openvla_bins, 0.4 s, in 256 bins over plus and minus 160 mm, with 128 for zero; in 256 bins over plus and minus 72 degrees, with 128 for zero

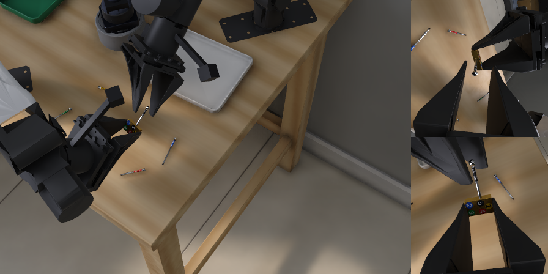R -128 -13 938, 51 -8 85, 69 64 -35, 30. L -99 -49 921, -46 83 32, -77 -19 -60, 30. Camera 1676, -3 -53 -85

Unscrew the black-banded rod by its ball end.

128 128 128 128 128 128 67 125 131 128 127 127 128 92
